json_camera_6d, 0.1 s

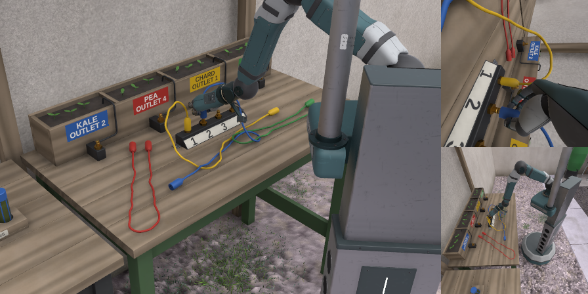R -57 -120 1771, -9 18 98, -99 5 -10, 14, tips 14 31 124, 23 61 125, 3 60 125. Base. Camera 1783, 1 -85 -53
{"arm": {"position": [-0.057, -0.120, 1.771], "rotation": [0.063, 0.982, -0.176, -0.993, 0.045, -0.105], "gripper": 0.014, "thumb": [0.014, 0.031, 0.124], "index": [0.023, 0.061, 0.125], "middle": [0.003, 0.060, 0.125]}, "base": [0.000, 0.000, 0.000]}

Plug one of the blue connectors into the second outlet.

{"arm": {"position": [-0.057, -0.115, 1.774], "rotation": [0.063, 0.983, -0.175, -0.993, 0.045, -0.105], "gripper": 0.000, "thumb": [0.018, 0.060, 0.112], "index": [0.020, 0.042, 0.117], "middle": [0.004, 0.050, 0.120]}, "base": [0.000, 0.000, 0.000]}
